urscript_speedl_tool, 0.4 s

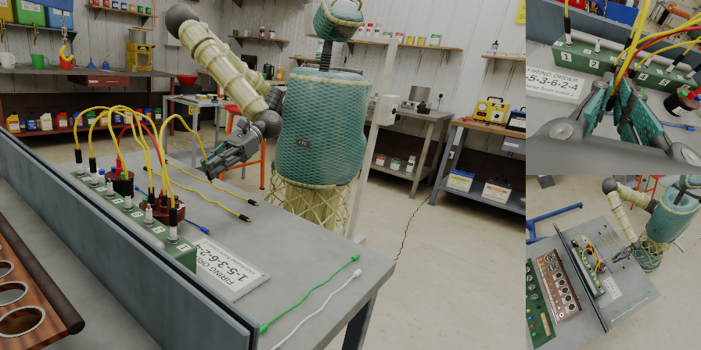R -108 300 853, -63 43 -64, -71 0 70, 12. Base. Camera 467, 4 34 94, 99 -11 0

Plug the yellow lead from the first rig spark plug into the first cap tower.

speedl(in_tool([0.053, -0.024, 0.131, -0.40, 0.44, 0.14]), a=5)
rq_move(255)
set_base([0.000, 0.000, 0.000])
